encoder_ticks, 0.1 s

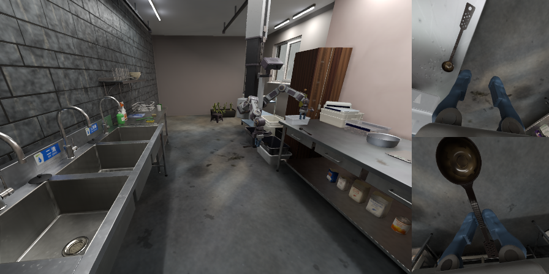R joints 126 32 -38 61 -26 -57 -80, 394 -553 903, 0 -1 -100, 82 -57 0, 7. L joints 140 11 3 82 18 -56 -51, 468 292 967, 0 0 -100, -52 -86 0, 28. Torso joints 415. Base. Camera 912 -1657 1408, -65 67 -36, 72 69 -1
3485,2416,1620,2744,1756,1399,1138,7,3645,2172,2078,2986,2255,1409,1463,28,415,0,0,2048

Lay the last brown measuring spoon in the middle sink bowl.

3485,2416,1620,2744,1756,1399,1138,4,3633,2177,2070,2980,2247,1416,1448,29,415,0,0,2048
